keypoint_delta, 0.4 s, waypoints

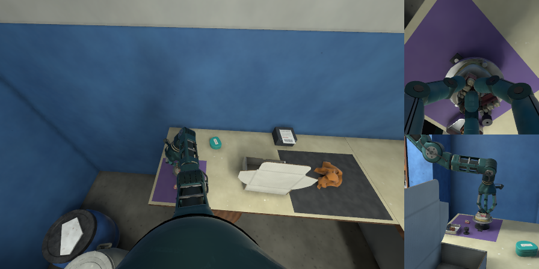R -136 794 451, 1 100 0, 98 -1 18, 12, tips 0 -18 152, 11 6 150, -10 6 151. Base. Camera 1735, 0 77 64, 100 0 0

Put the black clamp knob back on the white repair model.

R525477482483500495516500507t500493500i509505501m490506501 B500500500
